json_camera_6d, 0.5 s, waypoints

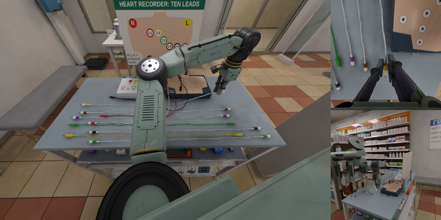R 289 -105 595, -1 63 78, -4 -78 62, 11. Base. Camera 1344, 0 -64 -76
{"arm": {"position": [0.289, -0.105, 0.595], "rotation": [-0.999, 0.028, -0.032, -0.042, -0.780, 0.625], "gripper": 0.011}, "base": [0.000, 0.000, 0.000]}

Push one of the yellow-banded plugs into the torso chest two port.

{"arm": {"position": [0.248, -0.152, 0.582], "rotation": [-0.929, -0.363, -0.068, 0.322, -0.886, 0.333], "gripper": 0.000}, "base": [0.000, 0.000, 0.000]}
